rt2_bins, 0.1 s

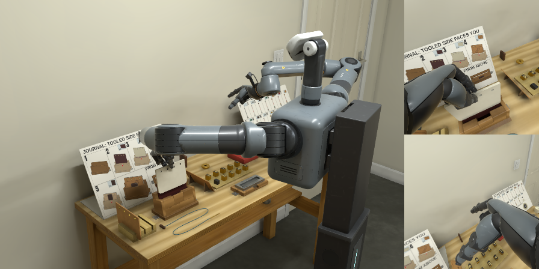R 501 -266 402, 67 35 -65, 48 -88 3, 71, tips 17 -13 122, 29 105 124, 6 43 75, -13 40 67. L 599 52 201, -17 -33 -93, -97 23 9, 1, tips 16 -38 124, 24 -55 125, 6 -55 125, -14 -42 56. Base. Camera -459 1385 1058, 51 -76 -39, -83 -56 1

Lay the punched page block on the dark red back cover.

0 128 128 128 128 128 128 67 128 128 128 128 128 128 128 128 128 128 128 128 128 128 123 128 127 128 255 128 128 128 128 128 128 128 128 128 128 128 128 128 128 128
